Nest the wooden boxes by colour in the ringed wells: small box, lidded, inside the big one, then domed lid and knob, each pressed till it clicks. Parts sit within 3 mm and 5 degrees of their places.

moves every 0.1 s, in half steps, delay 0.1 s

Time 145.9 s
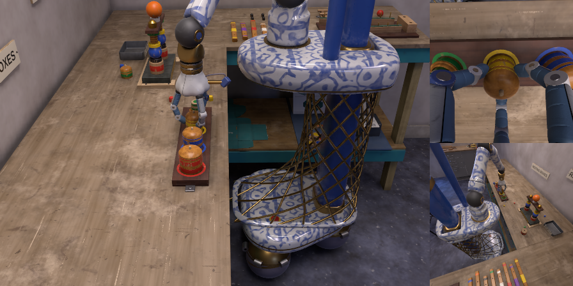C534 R479653515500600500447500415040t500473645i523514645m475515645e521534557

R500520500m543475466e501512488
R500522500
R500522502
R500518502
R500508502
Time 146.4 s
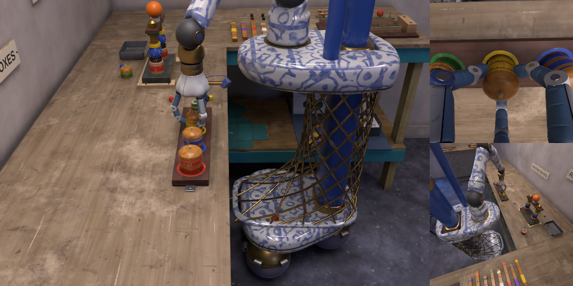C534 R479654515499600499447499415040t500472645i523513644m475515645e522535556

R500496502
R500490502
R500484502
R500486500
hold
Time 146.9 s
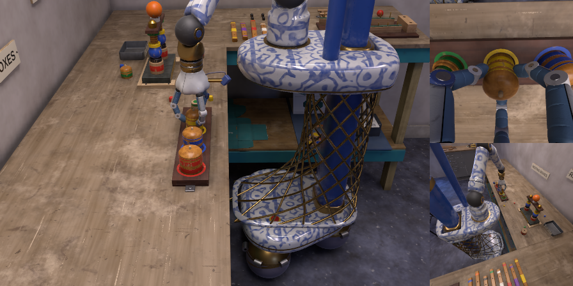C534 R479651515500600500447500415040t500472645i523513644m475515645e522533557

hold
hold
R500508502
R500514502t500528486i467481478m535479477
R500510500t500510496i487493495m514492495
R500502500t500499500i500500501m500500501
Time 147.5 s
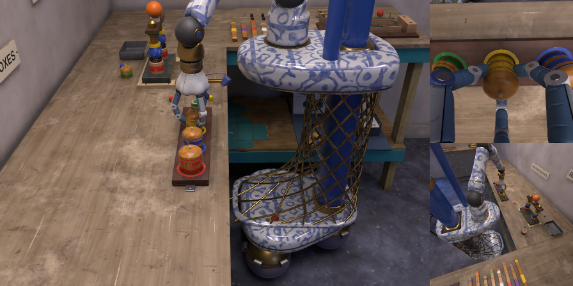C534 R479653515500600500447500415040t500472645i523513644m475515645e522534557

Rt500499500i501500500m499501500
Rt500499500i501501500m499501500
Rt500499499i501501499m499501499
Rt500495500i505503500m496502500
Rt500493501i507504501m495503500
hold
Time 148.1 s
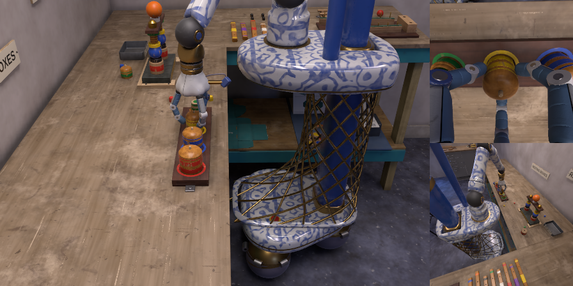C534 R479653515500600500447500415048t500468645i526515645m472517646e522534557

Rt500497501m497501500
R500498500t500498501i503502501m497501501
R500486500
R500470500
R500452502
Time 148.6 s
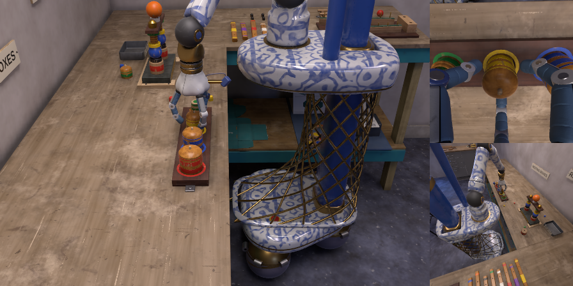C534 R479651515500600500447500415062t500461647i533519646m466520647e523532558

R497442506500502500500
R481448524502508500500
R459460543502514500500t500503500i498498500m503498500
R440474557500518500500t500507498i492495498m509495497
R429484566500522500500t500502500i498499500m502499500
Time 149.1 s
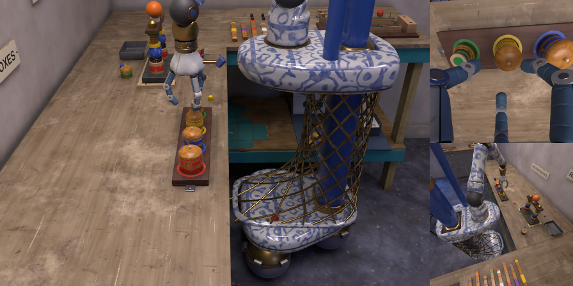C534 R474639520500600500442500419062t500461647i533519647m466520647e524527564

R423492569500524500500t500508498i490495497m510494497
R423498567500522500500t500498501i502501501m498501501
R421500567500524500500
R421502565500524500500t500496501
R421504565500522500500
